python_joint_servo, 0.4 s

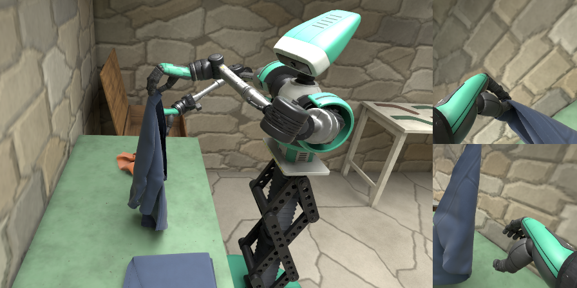R joints 65 69 -84 110 -164 5 -102, 532 -146 1131, 37 52 -77, 77 29 57, 63, tips 15 8 124, 21 86 126, 4 86 126, -13 86 122, -28 88 109. L joints 113 40 -91 113 40 -75 71, 555 71 1390, 59 8 -80, -80 13 -58, 0, tips 16 -37 126, 21 -52 126, 7 -49 126, -12 -47 122, -28 -49 109. Torso joints 428. Base. Camera 566 1079 1750, -21 -86 -47, -98 18 11
right.servo_j([1.137, 1.201, -1.466, 1.921, -2.867, 0.092, -1.775])
right.gripper.move(0.063)
right.move_thumb(0.015, 0.008, 0.124)
right.move_index(0.021, 0.086, 0.126)
right.move_middle(0.004, 0.086, 0.126)
right.move_ring(-0.013, 0.086, 0.122)
right.move_little(-0.028, 0.088, 0.109)
left.servo_j([1.965, 0.704, -1.592, 1.966, 0.698, -1.305, 1.235])
left.gripper.move(0.000)
left.move_thumb(0.016, -0.037, 0.126)
left.move_index(0.021, -0.052, 0.126)
left.move_middle(0.007, -0.049, 0.126)
left.move_ring(-0.012, -0.047, 0.122)
left.move_little(-0.028, -0.049, 0.109)
torso.move(0.428)
base.move(0.000, 0.000, 0.000)

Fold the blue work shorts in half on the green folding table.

right.servo_j([1.142, 1.202, -1.470, 1.922, -2.865, 0.092, -1.775])
right.move_thumb(0.015, 0.007, 0.125)
right.move_index(0.021, 0.085, 0.126)
right.move_middle(0.004, 0.086, 0.125)
right.move_little(-0.027, 0.088, 0.109)
left.servo_j([2.130, 0.659, -1.756, 1.945, 0.767, -1.292, 1.342])
left.move_thumb(0.021, -0.080, 0.102)
left.move_index(0.019, -0.027, 0.114)
left.move_middle(0.005, -0.037, 0.119)
